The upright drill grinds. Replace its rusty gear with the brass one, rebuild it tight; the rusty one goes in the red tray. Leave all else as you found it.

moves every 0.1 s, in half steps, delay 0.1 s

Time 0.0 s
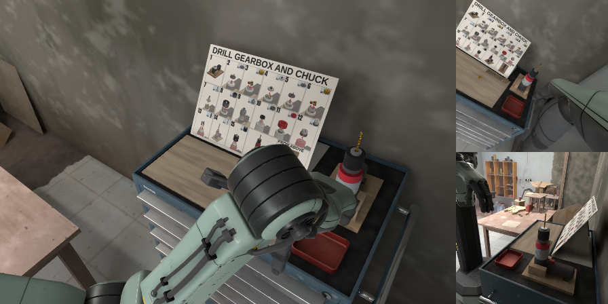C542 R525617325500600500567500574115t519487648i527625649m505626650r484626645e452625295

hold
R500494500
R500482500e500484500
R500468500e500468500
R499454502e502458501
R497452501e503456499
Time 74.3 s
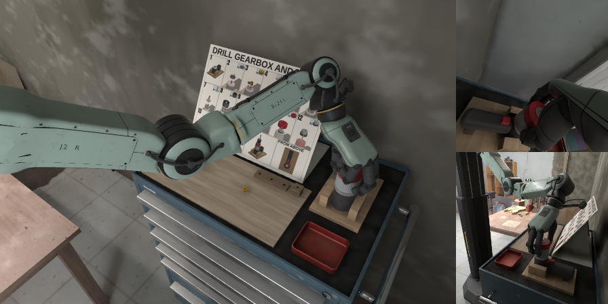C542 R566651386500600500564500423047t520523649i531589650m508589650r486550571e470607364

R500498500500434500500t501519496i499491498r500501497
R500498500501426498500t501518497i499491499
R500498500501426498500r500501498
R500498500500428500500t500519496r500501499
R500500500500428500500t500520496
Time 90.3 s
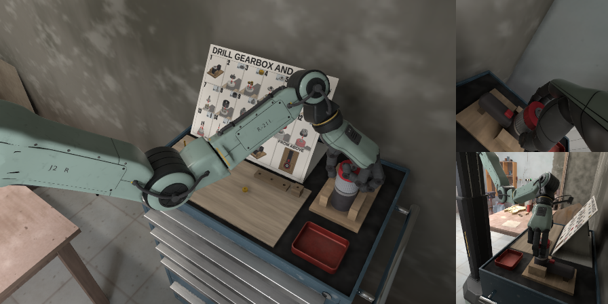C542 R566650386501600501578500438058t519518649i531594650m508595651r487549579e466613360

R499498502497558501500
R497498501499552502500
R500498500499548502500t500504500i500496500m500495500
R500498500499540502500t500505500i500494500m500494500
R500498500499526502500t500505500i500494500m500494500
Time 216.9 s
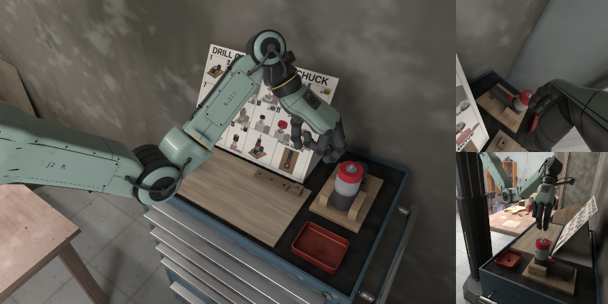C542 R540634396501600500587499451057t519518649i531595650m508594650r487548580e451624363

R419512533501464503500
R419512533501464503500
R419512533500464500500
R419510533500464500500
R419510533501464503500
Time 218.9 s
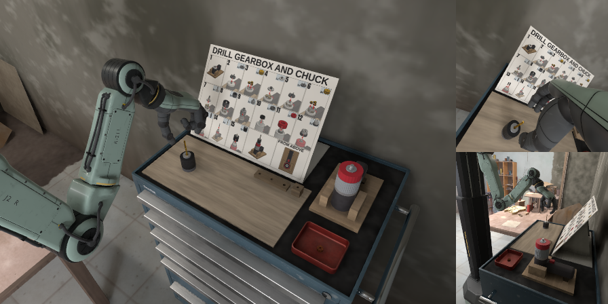C542 R462643427500600500577500564058t519518649i531595650m508595650r487548580e412643347

hold
R500500500
hold
R500500500500498500500
hold
R500500500500500500500
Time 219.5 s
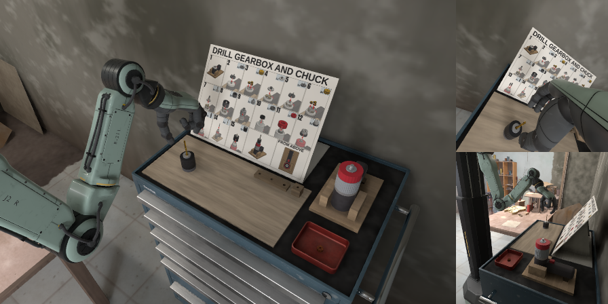C542 R462643427500600500576500565058t519518649i531595650m508595650r487548580e412643347

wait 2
R500508500
R500520500
R500538500
R500554500
R500568500
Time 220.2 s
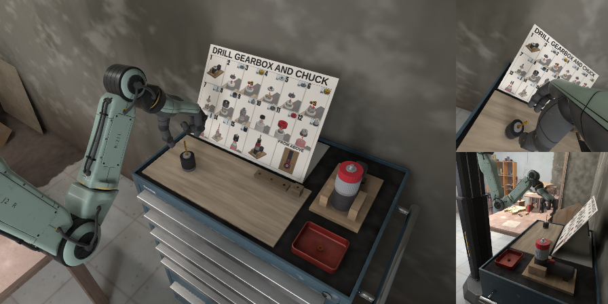C542 R462649427500600500576500565058t519518648i531595650m508595650r487548580e409645343

R500576500
R500572500
R500560500
R498540499
R500522500
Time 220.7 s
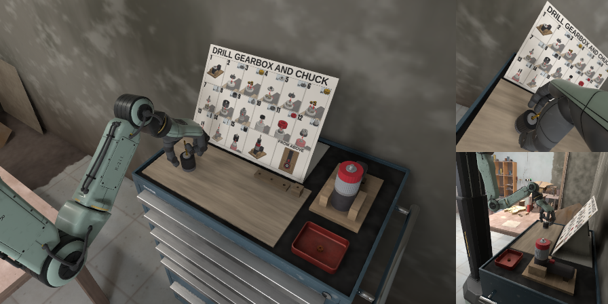C542 R462667427500600500576500565058t519518648i531595650m508595650r487548580e405646335

R500510500
hold
hold
R500500500t500502500i500498500m500498500
Rt500505500i500495500m500495500
Rt500509500i500491500m500492500
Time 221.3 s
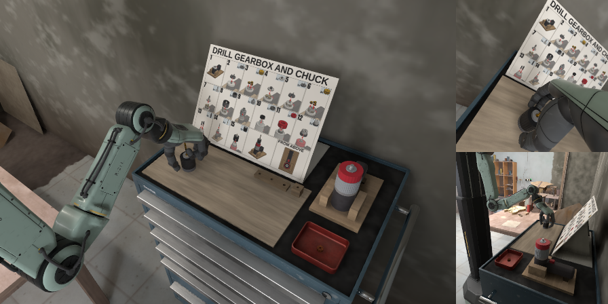C542 R462669427500600500576500565056t519518649i531594650m508594650r487548580e405646334

Rt500511500i500490500m500490500
Rt500502500i500499500m500499500
Rt501512498i499494499m500494499r500500497
Rt502524493i499489497m500489496r500500496
Rt503534489i498482495m499483494
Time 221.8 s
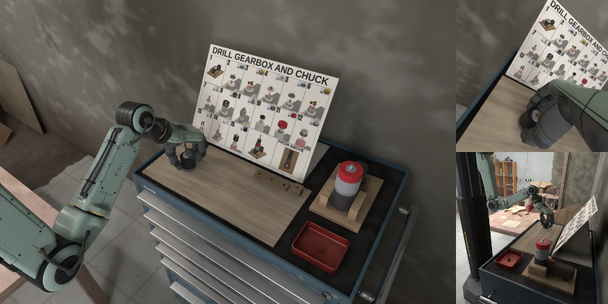C542 R462669427500600500576500565037t520529648i530585650m508585649r487548579e405646334

Rr500500496
Rt503531490i498482496m499484495
Rr500500497
Rr500501497
Rt503529491i498484496m500486495r500501497
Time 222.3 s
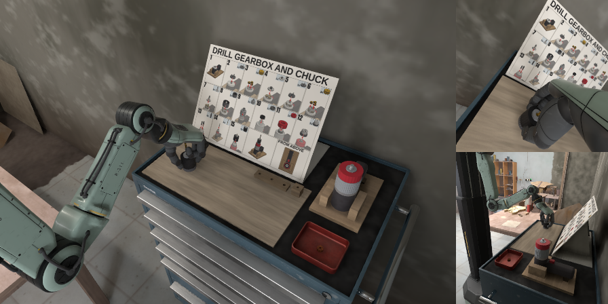C542 R462669427500600500576500565034t520530648i531583650m507583649r487549573e405646334

R500498500t502525493i498487497m500488496r500501497
R500488500500498500500t502522494i498488497m500489497r500501497
R501476498500496500500t501521495i499489497m500490497r500501497
R513460494500490500500t501519495m500491497r500501498
R531450488500482500500i499490497r500502498
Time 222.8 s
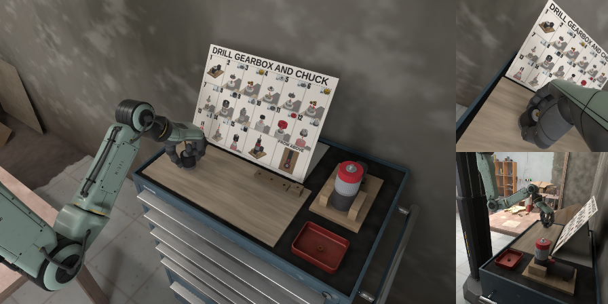C542 R462666427500600500574500567035t520530648i531583650m508583650r487550568e406646335

R558454477500478500500t502519495i499491498
R582462468499474502500t502520495i498490498
R593466462499472502500t502522494i498489497m500490496
R595466462500474500500i498488497
R593466462501474498500
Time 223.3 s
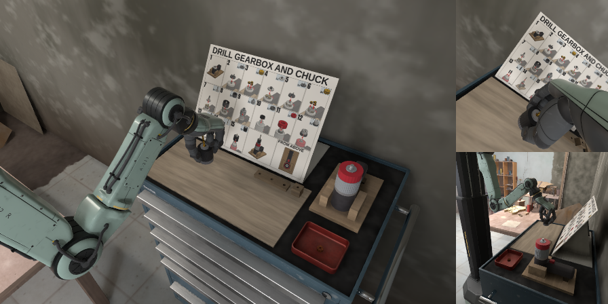C542 R482655419499600500557500582035t520530648i530583650m508583649r487552567e419644341

R593466462498474499500t502523493m500489496
R593466462498474499500
R594466464500474500500
R593466462500474500500t502525493i499487497
R594466461500474500500
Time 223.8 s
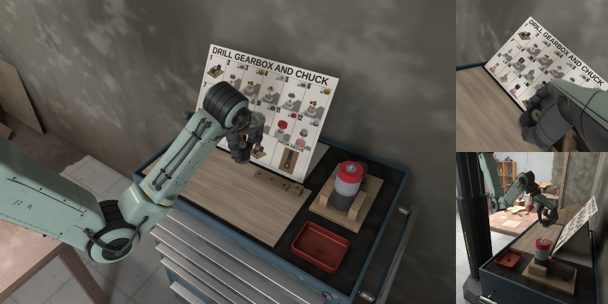C542 R508646409500600500534500594035t520530648i530583650m508583649r487552567e442635345

R593466462500474500500m500488496
R593464462501474498500
R593464462501474498500
R592466464498474499500
R586468466498474499500
